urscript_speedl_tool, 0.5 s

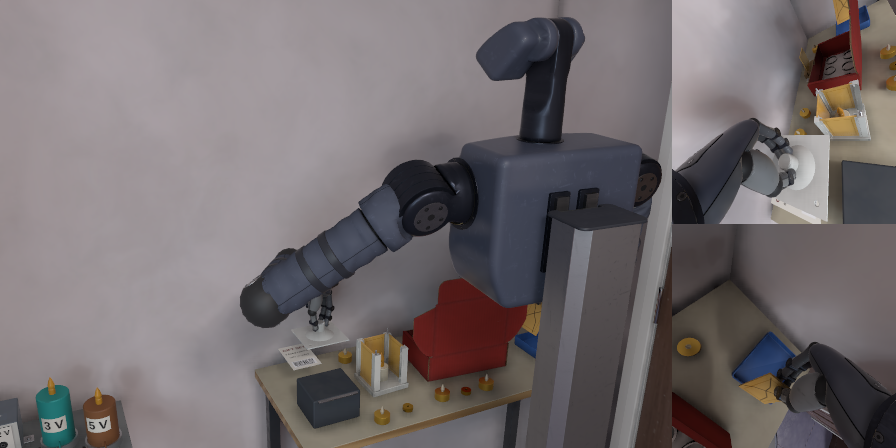R 574 788 1641, -28 91 -29, 83 39 41, 0, tips 15 40 124, 24 53 126, 6 53 125, -10 42 56, -22 42 51. L -38 765 1458, 0 100 0, -49 0 -87, 19, tips 14 -30 124, 24 -63 125, 6 -64 125, -10 -43 56, -22 -42 51. Camera 1721, 0 33 95, 100 0 0

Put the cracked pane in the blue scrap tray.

speedl(in_tool([-0.016, 0.043, 0.037, 0.04, 0.04, 0.07]), a=5) # right
rq_move(255) # right
set_thumb([0.000, 0.000, 0.000]) # right
set_index([0.000, 0.000, 0.000]) # right
set_middle([0.000, 0.000, 0.000]) # right
set_ring([0.000, 0.000, 0.000]) # right
set_little([0.000, 0.000, 0.000]) # right
speedl(in_tool([0.000, 0.000, 0.000, 0.00, 0.00, 0.00]), a=5) # left
rq_move(243) # left
set_thumb([0.001, 0.000, 0.002]) # left
set_index([0.000, 0.000, 0.000]) # left
set_middle([0.000, 0.000, 0.000]) # left
set_ring([0.000, 0.000, 0.000]) # left
set_little([0.000, 0.000, 0.000]) # left
